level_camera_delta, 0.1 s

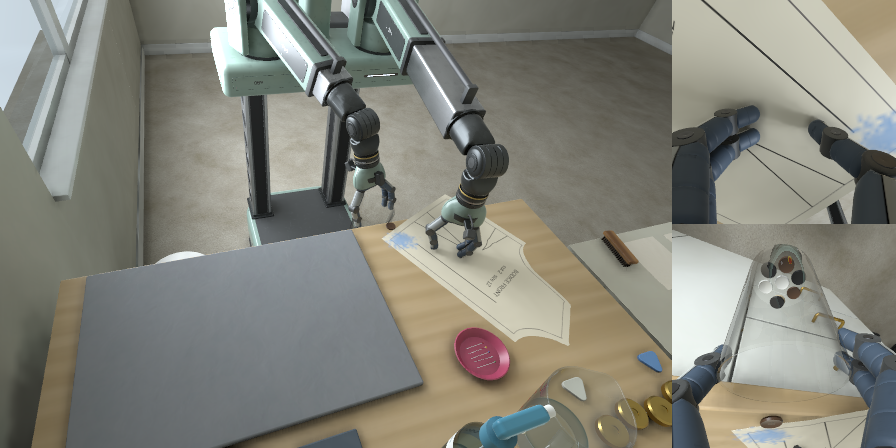R 163 701 729, 24 96 -15, 74 -8 66, 91, tips 0 -55 146, 12 53 147, -12 53 147. L 325 662 593, 0 100 0, -99 0 15, 43, tips 0 31 145, 12 -30 147, -12 -30 147. Camera 679, 7 72 69, 100 -9 0

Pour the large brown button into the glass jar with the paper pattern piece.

R500499500500500500485t500532497i500471498m500471498 L488502513500500500499t500499500i500501501m500501500
